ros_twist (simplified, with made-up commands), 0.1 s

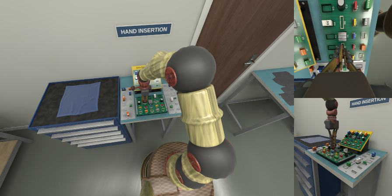R 521 168 72, 0 0 -100, -100 -7 0, 3. Camera 48 188 821, 55 -4 -84, -8 -100 0

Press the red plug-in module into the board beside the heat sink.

twist: {linear: {x: 0.000, y: 0.000, z: 0.000}, angular: {x: 0.00, y: 0.00, z: 0.00}}
gripper: {position: 0.000}
